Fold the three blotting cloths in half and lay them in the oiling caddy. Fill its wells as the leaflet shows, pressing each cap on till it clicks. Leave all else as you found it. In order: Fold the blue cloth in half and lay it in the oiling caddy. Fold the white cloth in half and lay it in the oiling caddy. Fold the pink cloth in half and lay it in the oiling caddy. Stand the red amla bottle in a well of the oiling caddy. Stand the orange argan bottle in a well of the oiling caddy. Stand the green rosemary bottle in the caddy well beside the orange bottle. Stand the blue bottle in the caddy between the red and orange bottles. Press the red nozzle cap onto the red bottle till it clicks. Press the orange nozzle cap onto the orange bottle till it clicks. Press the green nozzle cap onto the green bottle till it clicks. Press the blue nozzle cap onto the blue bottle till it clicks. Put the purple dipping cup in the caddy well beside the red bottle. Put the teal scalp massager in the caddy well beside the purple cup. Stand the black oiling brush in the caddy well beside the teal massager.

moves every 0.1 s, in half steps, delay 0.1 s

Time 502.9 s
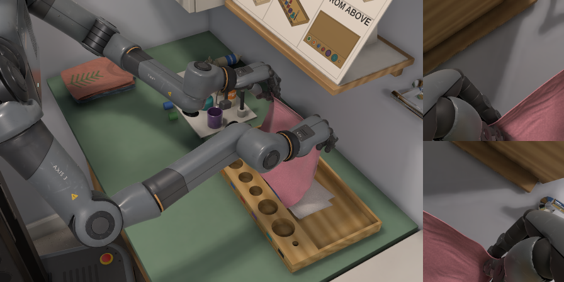C544 R560697460545581538573442537000t521551621i525560627m506537619r487548621e441682394 L536697502557581514427558463000t515460624i524451624m506450625r487453621e420676542

R514500508503500497500 L517502511502500496500e511490505
R514500508502500494500 L518502509502500496500
R515504506 L516502509502500496500
R515508506502500496500 L514506508502500496500
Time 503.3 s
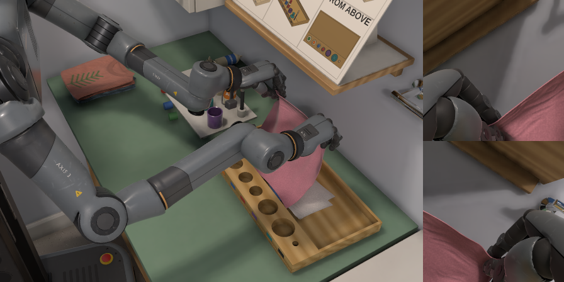C544 R563698462547579540571440536000t521551621i525560627m506537619r487548621e443682396 L541698505559579515429560463000t515460624i524451624m506450625r487453621e422674543

R512514507502500494500 L512514507502500496500
R510520506 L510520506502500496500
R510522506502500496500 L508522506502500494500
R511524505 L508524506502500494500
